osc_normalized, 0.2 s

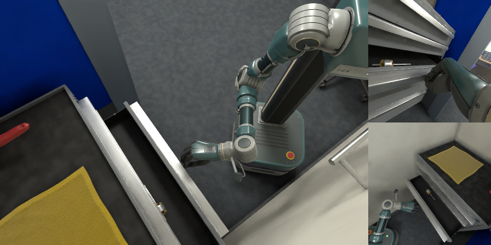R 404 -444 64, 29 -52 -81, -9 -85 51, 0, tips 13 41 124, 21 48 124, 4 52 125, -13 51 122, -28 53 109. Camera 631 -414 962, -40 -7 -91, -17 98 0

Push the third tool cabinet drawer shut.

[0.097, -0.098, 0.001, 0.000, 0.000, 0.000, 1.00, 0.000, 0.000, 0.000, 0.000, 0.000, 0.000, 0.000, 0.000, 0.000, 0.000, 0.000, 0.000, 0.000, 0.000, 0.000]
